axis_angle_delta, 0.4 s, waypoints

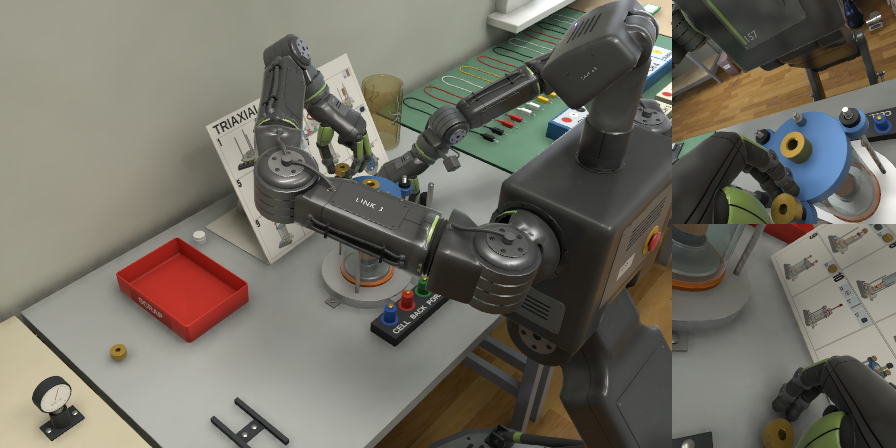R 462 -118 15, 0 0 -100, 64 77 0, 38, tips 15 21 125, 24 73 125, 6 73 125, -10 40 66, -21 39 59. L 445 80 228, 1 2 -100, 88 48 2, 19, tips 16 -30 124, 24 -62 125, 6 -66 125, -10 -43 56, -22 -42 51. Base. Camera -287 909 965, 53 -59 -62, -74 -67 1

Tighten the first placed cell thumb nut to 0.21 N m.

right position: 0.1 0.0 0.0; rotation: 0.96 -0.28 0.08 0.1; thumb: 0.0 0.0 0.0; index: 0.1 0.0 0.0; middle: 0.0 0.0 0.0; ring: 0.0 0.0 -0.1; little: 0.0 0.0 0.0
left position: 0.1 -0.1 0.0; rotation: -0.01 0.03 -1.00 42.7; gripper: 0.4; thumb: -0.3 -2.4 -0.9; index: -0.1 1.1 -0.3; middle: -0.1 1.2 -0.5; ring: 0.0 0.0 0.0; little: 0.0 0.0 0.0
base: 0.0 0.0 0.0
